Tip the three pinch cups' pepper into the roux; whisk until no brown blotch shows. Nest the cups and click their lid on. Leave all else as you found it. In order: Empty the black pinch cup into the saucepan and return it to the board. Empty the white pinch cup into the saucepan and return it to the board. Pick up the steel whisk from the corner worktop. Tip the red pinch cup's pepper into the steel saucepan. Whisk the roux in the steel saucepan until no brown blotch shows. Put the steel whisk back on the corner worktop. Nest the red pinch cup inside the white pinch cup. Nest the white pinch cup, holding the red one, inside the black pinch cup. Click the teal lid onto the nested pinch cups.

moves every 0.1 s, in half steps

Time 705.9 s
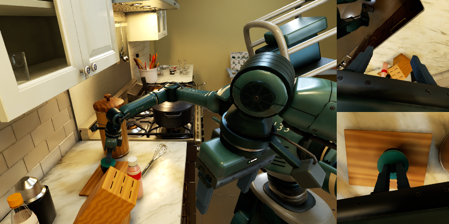C522 R427645465473596496486500599014e503581510 L523572326487597523412500452079e594546285

R496506498
R492502499500500502500
R490500499
R492500499502500498500
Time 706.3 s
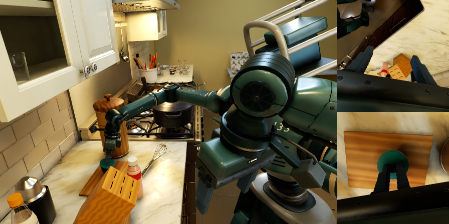C522 R426646465472596496485500599014e502581509 L523572326487597523412500452079e594546286

R494502499503500488500
R494506499504500478500
R494508499504500474500
R496508498504500476500
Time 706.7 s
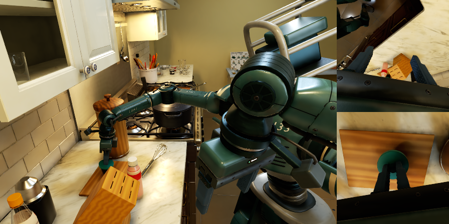C522 R424647465485599498485500599014e497581503 L523572326487597523412500452079e594546286

R496506500502500478500
R498506500503500482500
R500504500501500490500
R500504500502500496500
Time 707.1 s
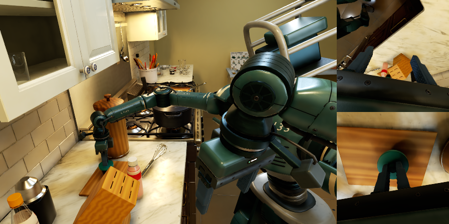C522 R424648465498600500485500599014e493582496 L523572326487597523412500452079e594546286

hold
hold
hold
R502504500
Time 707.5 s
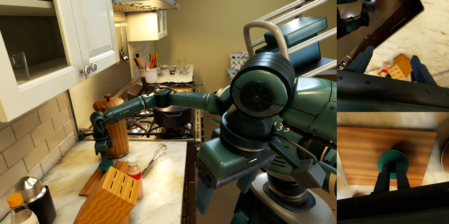C522 R424649465498600500485500599014e492582496 L523572326487597523412500452079e594546286

R504510500
R504514500
R504518500
R502522500
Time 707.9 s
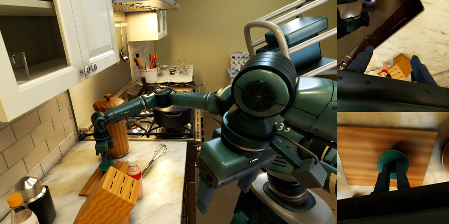C522 R424649465497600500486500599014e493582496 L523572326487597523412500452079e594546285

R502526502
R504530502
R504534502
hold
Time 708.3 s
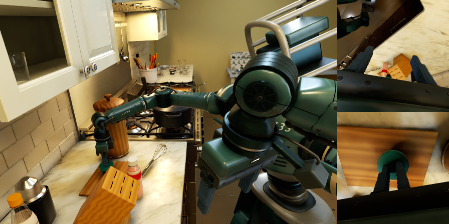C522 R424650465497600500486500599015e493582496 L524572326487597523412499452079e594546285

hold
hold
R502520502
R502508502e498494500
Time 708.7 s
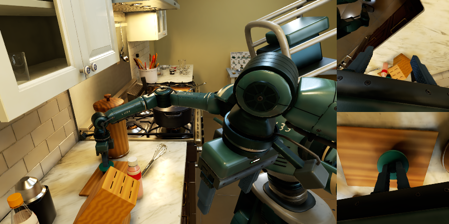C522 R424650465497600500486500599015e493582496 L523572326487597523412500452079e594547285

R504498502
R504488502500500498500
R504482500
R504478500
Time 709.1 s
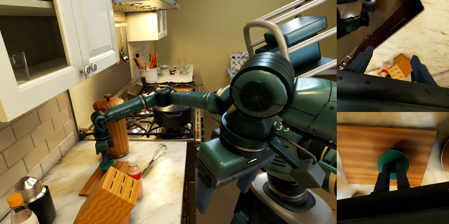C522 R425648465498600500486500599015e493581497 L523572326487597523412500452079e594546285

R506482501
R510486501
R512492501
R510496501
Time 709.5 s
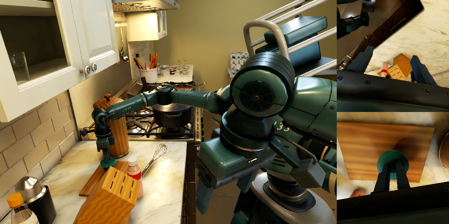C522 R427645465498600500486500599015e494579499 L523572326487597523412500452079e594546285

hold
R502498502
hold
R500500500
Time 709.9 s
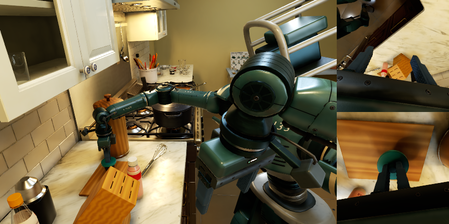C522 R427644465498600500486500599015e495579499 L523572326487597523412500452079e594546285

hold
R498504498
R492510499
R488516499
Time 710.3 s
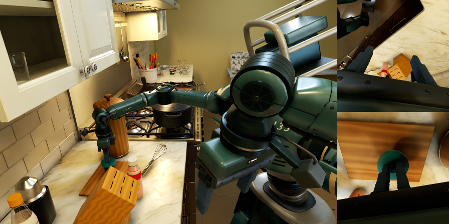C522 R427645465498600500486500599015e494580499 L523572326487597523412500452079e594546285

R490518499
R492516499
R494512499
R496508498
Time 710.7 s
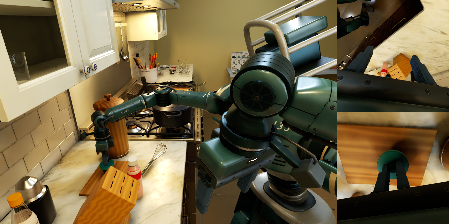C522 R425649465498600500486500599015e493581496 L523572326487597523412500452079e594546285

R498506498
hold
hold
R500500500500500500526
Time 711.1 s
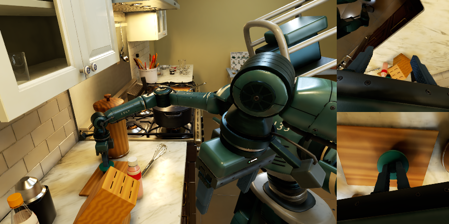C522 R424649465498600500486500599015e493581496 L523572326487597523412500452079e594546285

hold
hold
hold
hold
